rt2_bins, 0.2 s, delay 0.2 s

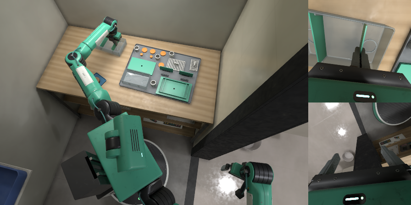R 434 -334 1092, 0 0 -100, -53 85 0, 110. L 357 844 855, -2 2 -100, 60 -80 -3, 2. Base. Camera 111 -166 2014, 19 34 -92, 85 -52 -1

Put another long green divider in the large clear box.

0 128 128 128 128 128 128 0 128 128 121 128 128 128 255 128 128 128
